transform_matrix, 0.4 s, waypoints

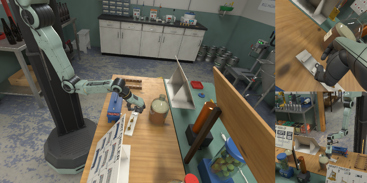R 449 413 43, -1 0 -100, 47 88 -1, 9, tips 23 36 129, 23 77 131, 8 52 89, -13 48 79. Base. Camera 1025 3 757, -65 46 -61, 52 85 9
matrix: -0.881 0.474 -0.014 0.449 0.474 0.881 -0.003 0.413 0.011 -0.009 -1.000 0.043; gripper: 0.009; thumb: 0.023 0.036 0.129; index: 0.023 0.077 0.131; middle: 0.008 0.052 0.089; ring: -0.013 0.048 0.079
base: 0.000 0.000 0.000

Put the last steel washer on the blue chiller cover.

matrix: -0.879 0.477 -0.005 0.452 0.477 0.879 0.001 0.412 0.004 -0.002 -1.000 0.039; gripper: 0.010; thumb: 0.022 0.035 0.129; index: 0.023 0.076 0.131; middle: 0.008 0.053 0.089; ring: -0.013 0.048 0.080
